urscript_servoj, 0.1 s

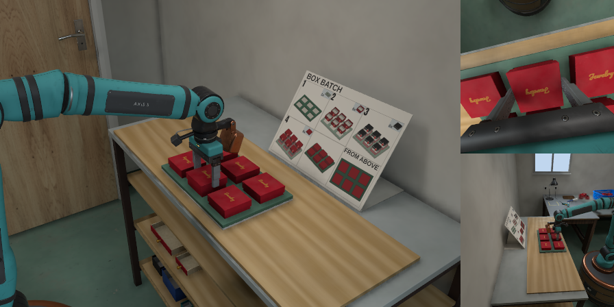R joints -12 3 104 0 73 -3, 660 126 67, -1 0 -100, -25 97 0, 88. Camera 348 -932 780, 30 81 -50, 94 -34 0
servoj([-0.2060, 0.0468, 1.8232, 0.0038, 1.2729, -0.0477])
rq_move(51)

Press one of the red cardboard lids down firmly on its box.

servoj([-0.2069, 0.0423, 1.8027, 0.0021, 1.2987, -0.0410])
rq_move(54)
